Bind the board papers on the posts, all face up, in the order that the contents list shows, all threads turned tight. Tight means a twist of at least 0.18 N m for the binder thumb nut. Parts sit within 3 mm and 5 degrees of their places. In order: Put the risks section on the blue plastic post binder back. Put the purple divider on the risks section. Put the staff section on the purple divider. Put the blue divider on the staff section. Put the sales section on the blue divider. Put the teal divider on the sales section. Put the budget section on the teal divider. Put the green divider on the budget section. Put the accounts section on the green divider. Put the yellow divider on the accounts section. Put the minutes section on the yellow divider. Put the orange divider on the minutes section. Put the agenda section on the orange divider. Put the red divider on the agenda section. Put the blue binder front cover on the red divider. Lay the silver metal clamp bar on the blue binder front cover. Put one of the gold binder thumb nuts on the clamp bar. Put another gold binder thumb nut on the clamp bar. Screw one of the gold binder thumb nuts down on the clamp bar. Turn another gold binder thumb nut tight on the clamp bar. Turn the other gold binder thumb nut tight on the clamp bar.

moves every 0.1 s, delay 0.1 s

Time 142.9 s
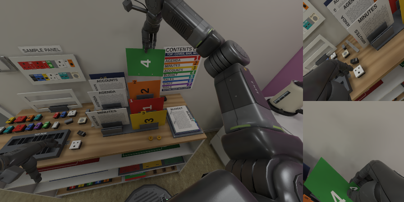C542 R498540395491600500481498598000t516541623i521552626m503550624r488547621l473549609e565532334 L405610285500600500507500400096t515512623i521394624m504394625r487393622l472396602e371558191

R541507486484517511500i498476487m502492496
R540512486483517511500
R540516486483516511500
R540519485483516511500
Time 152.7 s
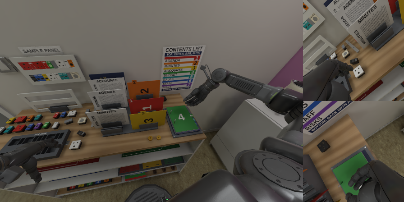C542 R555605369419554477536577552013t515533624i521561625m504561625r487561621l473563609e622558297 L404610286500600500507500400096t515512623i521394624m504394625r487393622l472396602e370558191

R438466509516487488500e471498538
R437466509516486488500
R438466509516486489500
R438467508516486489500
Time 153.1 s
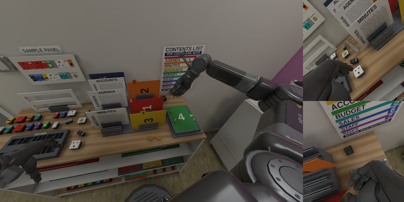C542 R531592373434571477536557574013t515533624i521561625m504561625r487561621l473563609e611557313 L405610285500600500507500400096t515512623i521394624m504394625r487393622l472396602e370558191

R438467508516486489500
R438467508516486488500
R439471507516487488500
R439476507516487489500e443480523
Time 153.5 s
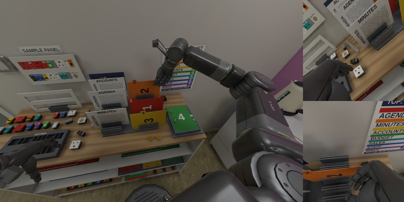C542 R507579377451585483527533590013t515533624i521561625m504561625r487561621l473563609e591553328 L405610285500600500507500400096t515512623i521394624m504394625r487393622l472396602e370558191

R439481507516487489500e443480517
R439486507516486489500e442483513
R440490506516486489500e444486508
R440492506516486489500
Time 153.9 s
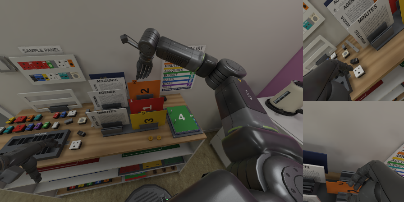C542 R482572381469595495512509599013t515533624i521561625m504561625r487561621l473563609e568546336 L405610285500600500507500400096t515512623i521394624m504394625r487393622l472396602e370558191

R440493507516486489500
R441492507516487489500
R441493506516487489500
R443495506516487490500e445492488
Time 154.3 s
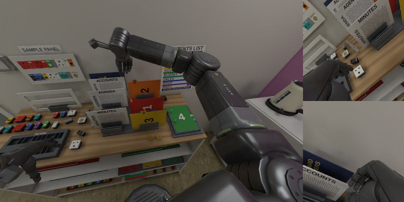C542 R459568385484598511492487599013t515533624i521561625m504561625r487561621l473563609e545541336 L405610285500600500507500400096t515512623i521394624m504394625r487393622l472396602e371558190

R452499505514488491500
R464504504511491493500
R478509503507494496500
R490510503
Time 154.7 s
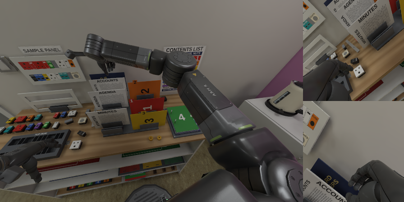C542 R439568388494596528474472592013t515533624i521561625m504561625r487561621l473563609e525539332 L405611286500600500507500400096t515512623i521394624m504394625r487393622l472396602e371558191

R499506502
R501503500
hold
hold
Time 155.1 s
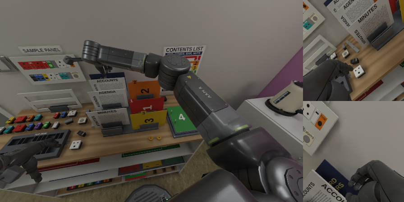C542 R436571389495595530471470591013t515533624i521561625m504561625r487561621l473563609e522541331 L405610286500600500507500400096t515512623i521394624m504394625r487393622l472396602e371558191

hold
R502499499
hold
R502501499
R502503499
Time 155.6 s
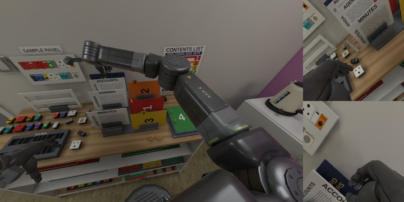C542 R436571388495595530471470591013t515533624i521561625m504561625r487561621l473563609e523541331 L405611286500600500507500400096t515512623i521394624m504394625r487393622l472396602e371558191

R502508499
R502513500
R502516500
R502517500
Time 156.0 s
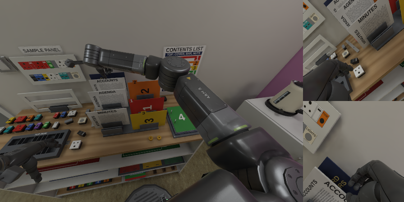C542 R436575388495595530471470591013t515533624i521561625m504561625r487561621l473563609e523543332 L405610286500600500507500400096t515512623i521394624m504394625r487393622l472396602e371558191

R502515500t500504500i500495500m500495500r500495500l500495500
R501510499
R501505499t500504500i500494500m500495500r500495500l500495500
Rt500503500i500494500m500495500r500495500l500495500
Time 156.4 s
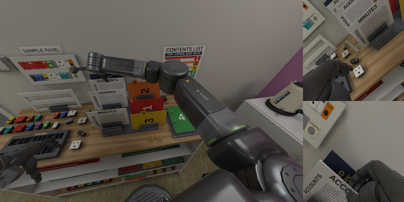C542 R436581388495595530471470591007t515536624i521557626m504557625r487557622l472559609e523547332 L405610286500600500507500400096t515512623i521394624m504394625r487393622l472396602e371558191

Rt500503500i500494499m500495500r500495500l500495500
Rt500506498m501499499r501494500l500494500
Rt502521491i499489494m501497497
Rt504534482i498482491m501493495r500498500l500498500
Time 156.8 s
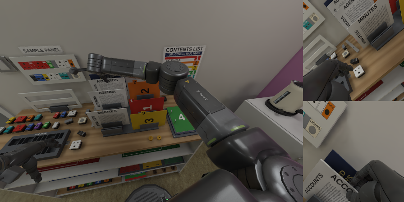C542 R436582388495595530471470591001t515537624i521554626m504553625r487551622l472553609e523547332 L405610286500600500507500400096t515512623i521394624m504394625r487393622l472396602e371558191

Rt505535480i498479489m500491495r501494497
Ri497478489r501492496l500499500
hold
R503497499t504533482
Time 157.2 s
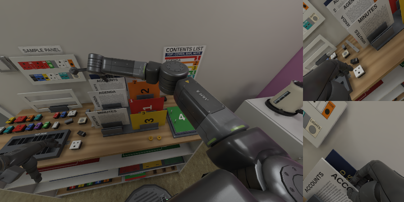C542 R436582388495595530471470591000t516541623i521554625m503553624r487551622l472551609e523547332 L405611286500600500507500400096t515512623i521394624m504394625r487393622l472396602e371558191

R504497499l501498499
R504497499
hold
hold
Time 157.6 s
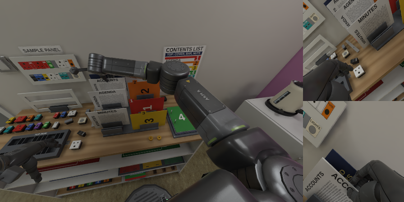C542 R436582388495595530471470591000t516541623i522554625m503552624r487550622l473549609e524547332 L405610286500600500507500400096t515512623i521394624m504394625r487393622l472396602e371558191

hold
Rm502491496r502492496l499500500
R502497499
R502495499
R502490500499500500500e497492498 Le500500500
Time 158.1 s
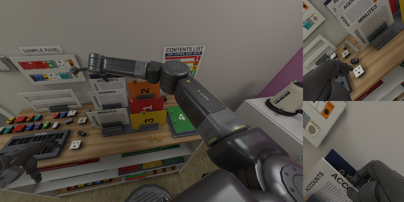C542 R436581388495595530471470591000t516541623i522554625m504552624r487550622l472549608e524547332 L405610286500600500507500400096t515512623i521394624m504394625r487393622l472396602e371558191

R501483500496500499500
R501475501493500498500
R501467501489501498500
R502459501488501498500
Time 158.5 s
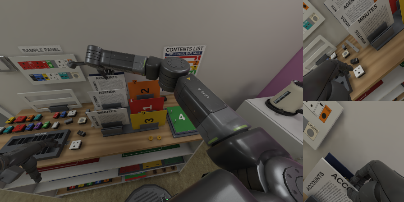C542 R436576388496597525470475592000t516540623i522554625m505552624r487550622l472549608e522543331 L405610285500600500507500400096t515512623i521394624m504394625r487393622l472396602e371558191

R501448501490500499500
R504441500493501500500i498477489m500493497l501500500
R509438498495502501500
R520443496494505503500
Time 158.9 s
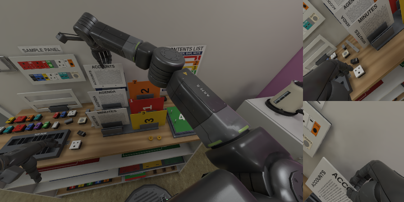C542 R437557388498599511471489595000t517540623i521554626m505551624r488547621l472549608e513533324 L405610285500600500507500400096t515512623i521394624m504394625r487393622l472396602e371558191

R534453495491508506500
R548468494488511508500t502533482i499476488r501497499e540482514
R559482493485514511500
R565495492484516512500
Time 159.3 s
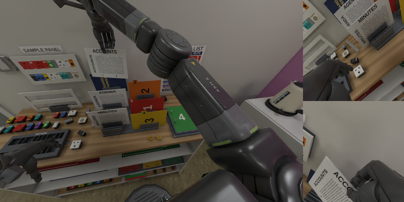C542 R448538386491600500481498598000t517541623i520555626m504551624r488546620l473549608e518523323 L405610286500600500507500400096t515512623i521394624m504394625r487393622l472396602e371558191

R566507491483517512500
R566516490482517511500
R565523489482516512500e570527514
R566527489482516512500e570529508
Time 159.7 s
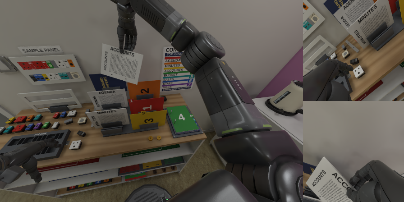C542 R472539382473595482502519598000t517540623i522554626m504551624r488547621l473549608e545528333 L405610285500600500507500400096t515512623i521394624m504394625r487393622l472396602e370558191

R567528489482516512500e569532501
R567528489482517512500e567532494
R567529489482517512500
R566530488482516512500
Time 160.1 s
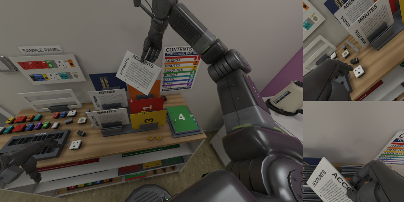C542 R497549377452582470518543589000t517540623i522554626m504551624r488547621l473549608e573540333 L405610285500600500507500400096t515512623i521394624m504394625r487393622l472396602e370558190

R565530488482516512500
R565529488482516512500
R565529488482516512500
R564528488483516512500
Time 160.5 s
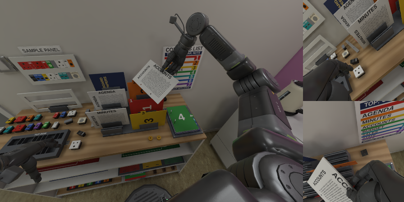C542 R522561372431564466527566570000t517540623i522554626m504551624r488547621l473549608e598552323 L405610285500600500507500400096t515512623i521394624m504394625r487393622l472396602e370558190

R564529487483516512500m500495497r501495497
R563529487483516511500
R562530488483516511500
R558532489484515511500
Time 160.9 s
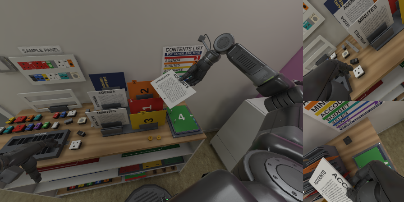C542 R547572367415543471527585546000t517540623i522554626m504551624r488547621l473549608e617557305 L404610285500600500507500400096t515512623i521394624m504394625r487393622l472396602e370558191

R553536489485514510500
R544538491487511508500
R531538494491508506500
R518536496495505504500
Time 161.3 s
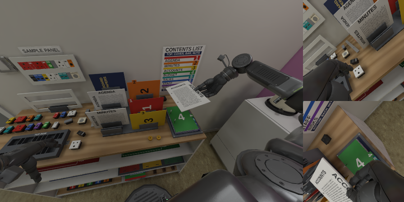C542 R568585363405525481520595523000t517540623i522554626m504551624r488547621l473549608e626553289 L404610286500600500507500400096t515512623i521394624m504394625r487393622l472396602e370558191

R507533498t501534481i497476487r500496498
R501526500
R498517501
R499510500
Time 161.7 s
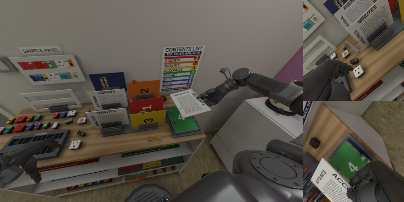C542 R573598362403520485518597518000t516540623i521554625m504551624r487547621l473549608e627553288 L404610286500600500507500400096t515512623i521394624m504394625r487393622l472396602e370558191

hold
hold
R499499500
hold
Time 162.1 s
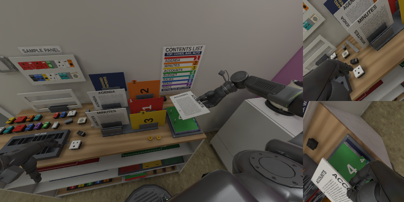C542 R573601362403521484518597518000t516540623i521554625m504551624r487547621l473549608e627553288 L404610286500600500507500400096t515512623i521394624m504394625r487393622l472396602e370558191

Rm501496498
hold
R498499500499500500500
R496500501
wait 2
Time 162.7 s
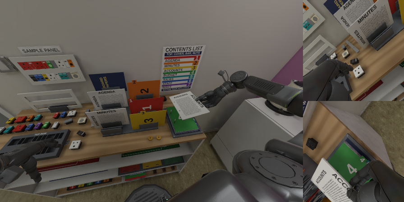C542 R572602362403521484518597517000t516540623i521554625m504551624r487547621l473549608e627553288 L404610286500600500507500400096t515512623i521394624m504394625r487393622l472396602e370558191

hold
R498503500501500500500
R497507500502500499500
R496515500502500498500
R495520501503501497500
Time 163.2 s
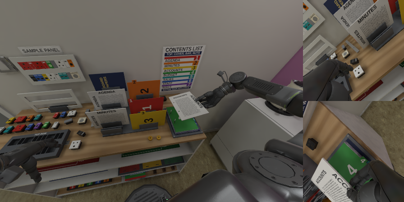C542 R572603363404521484518597518000t516540623i521554625m504551624r487547621l473549608e627553288 L404610286500600500507500400096t515512623i521394624m504394625r487393622l472396602e370558191

R493524501504501497500
R493523501504501497500
R495518500503501497500m500497499
R497512500
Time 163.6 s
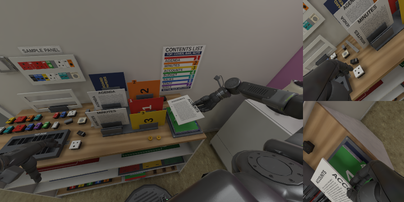C542 R570612363404526487523595522000t516540623i521554625m504551624r487547621l473549608e626554289 L404610286500600500507500400096t515512623i521394624m504394625r487393622l472396602e370558191

R498506500501500499500
hold
hold
hold
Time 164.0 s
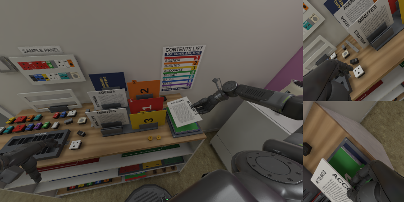C542 R569616363405528487524594524000t516540623i521554625m504551624r487547621l473549608e626554289 L404610286500600500507500400096t515512623i521394624m504394625r487393622l472396602e370558191

R499501500
R499504500
R499506500
R500505500
R501504501
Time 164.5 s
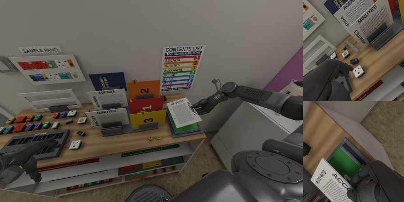C542 R569618363405528487524594524000t516540623i521554625m504551624r487547621l473549608e626555290 L404610286500600500507500400096t515512623i521394624m504394625r487393622l472396602e370558191

R502502501
R502501501
R503501500
R502502500501500501500
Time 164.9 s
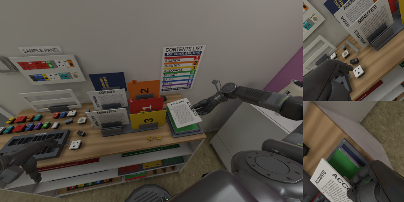C542 R570619363405528487524594524000t516540623i521554625m504551624r487547621l473549608e626555290 L404610286500600500507500400096t515512623i521394624m504394625r487393622l472396602e370558191

R501504500501500502500
R501508501500500505500
R501513500499500508500
R500515500499500509500
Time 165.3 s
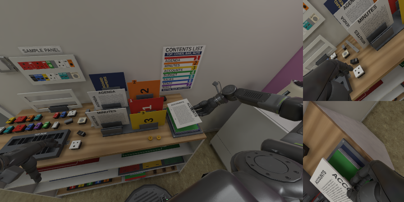C542 R571622363404523487520595525000t516540623i521554625m504551624r487547621l473549608e626556291 L404610286500600500507500400096t515512623i521394624m504394625r487393622l472396602e370558191

R499515500499500508500
R499511500
R499508500500500501500
hold
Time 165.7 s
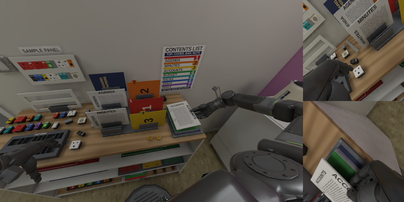C542 R571627363402515487511596524000t516540623i521554625m504551624r487547621l473549608e624559293 L404610285500600500507500400096t515512623i521394624m504394625r487393622l472396602e370558191

Rt500534481i498476487
hold
hold
R498499500500500498500
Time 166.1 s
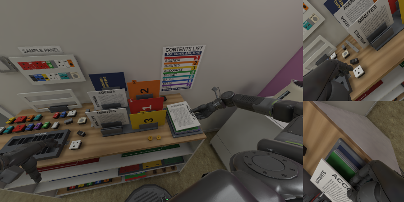C542 R571628363402515487512596524000t516540623i521553625m504551624r487548621l473549608e624559294 L404610286500600500507500400096t515512623i521394624m504394625r487393622l472396602e370558191

R498498500501500496500
R497498500501500494500
R497498500500500493500t500526487i498481491m500498499r501496498
R497498500500500494500t500509497i499494498m500499500r500499499
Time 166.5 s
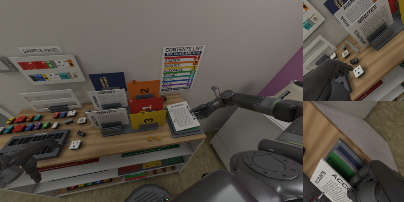C542 R571628363403521487518595524000t516540623i521553625m504551624r487548621l473549608e624558293 L404610286500600500507500400096t515512623i521394624m504394625r487393622l472396602e370558191

R497498500501500496500t500499500i500501500m500501500r500501500
Rt500499500i500502500r500501500l500502500
R499499500500500499500t500499500i500502500m500502500r500502500l500503500
Rt500499500i500502500m500503500r500503500l500503500
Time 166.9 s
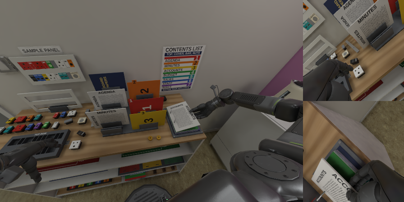C542 R570628363404526488522594525002t516537624i522556626m504553624r487549621l473550608e625557292 L404610286500600500507500400096t515512623i521394624m504394625r487393622l472396602e370558191

Rt499495499i500505499m500506500r500507500l499506500
Rt499496500i500505499m500506500r500511500l499509500
Rm500505501l499509501
Rt500499501i499502500l500507501
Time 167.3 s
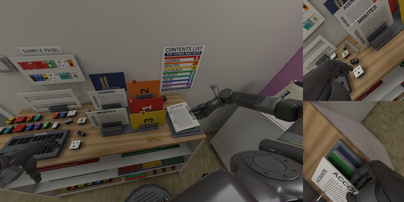C542 R570628363404526488523594525012t515533623i521562625m504559624r487558621l473558608e625557292 L404610286500600500507500400096t515512623i521394624m504394625r487393622l472396602e370558191

hold
R501499501
R503500501i500499500m500502500r501500501
R506501501i500498500
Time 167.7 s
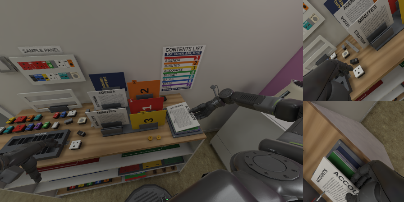C542 R571628363404526488523594525014t515533624i521563625m504560625r487561621l473563609e625557293 L404610286500600500507500400096t515512623i521394624m504394625r487393622l472396602e370558191

R510502502m500501500
R514503503i500497500
R515504503
R513500502m500501501
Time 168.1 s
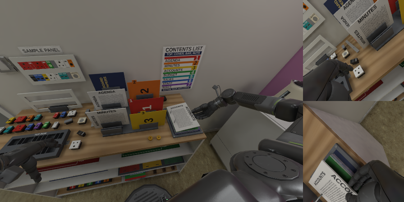C542 R575629364404526488523594525014t515533624i521561626m504561625r488561622l473563609e625558293 L404610286500600500507500400096t515512623i521394624m504394625r487393622l472396602e370558191

R510493502
R507483501m500499500
R503475501501499499500i500501500
R496472499504497497500
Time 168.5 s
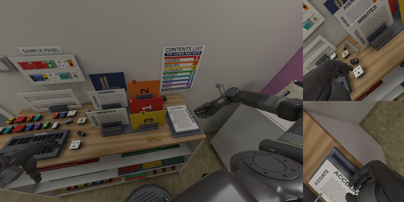C542 R579625364404526488523594525013t515533624i521560625m504561626r488561622l473563609e625557292 L404610285500600500507500400096t515512623i521394624m504394625r487393622l472396602e370558191

R487474498507494495500
R479478496511491492500
R471481494514489489500e504497491 Le501500500
R466483493516487488500
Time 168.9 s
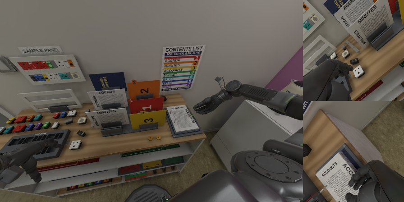C542 R574616363409536482528588538013t515533624i521561625m504561625r488561622l473563609e627553289 L404610286500600500507500400096t515512623i521394624m504394625r487393622l472396602e370558191

R465484493516487488500
R465485492516487488500
R465485492516487488500
R464484492516486488500
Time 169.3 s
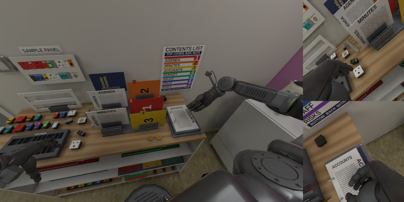C542 R561610360420556477533572562013t515533624i521561625m504561625r488561622l473563609e628553286 L404610286500600500507500400096t515512623i521394624m504394625r487393622l472396602e370558191

R465484492516487487500
R465485492516487487500
R465485491516487488500
R464485491516486488500
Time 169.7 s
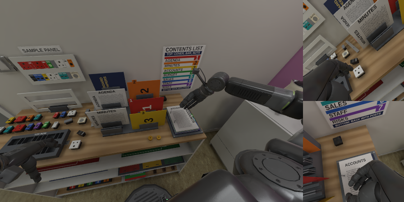C542 R548605357437574478531550581013t515533624i521561625m504561625r488561622l473563609e626554289 L404610285500600500507500400096t515512623i521394624m504394625r487393622l472396602e370558191

R465486491516487488500
R464487491516487488500
R465488491516487488500
R465489491516486487500e480509530
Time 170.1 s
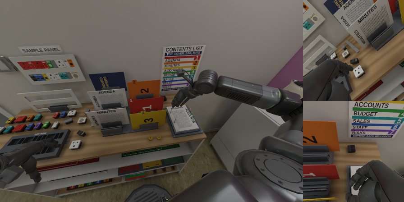C542 R534600353454588487521525595013t515533624i521561625m504561625r488561622l473563609e622557298 L405610285500600500507500400096t515512623i521394624m504394625r487393622l472396602e370558191

R465491490516487487500e476507532 Le501503500
R465492490516487488500
R465493489516487488500
R465493490516486488500
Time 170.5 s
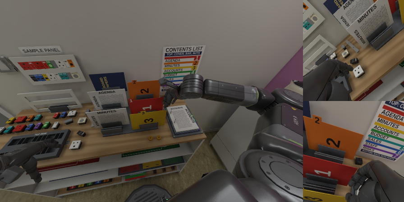C542 R521597350472596501505501600013t515533624i521561625m504561625r488561622l473563609e613561310 L405610286500600500507500400096t515512623i521394624m504394625r487393622l472396602e370559191

R465493490516486487500
R466494489516487487500
R467495489515487488500
R471499491513489490500
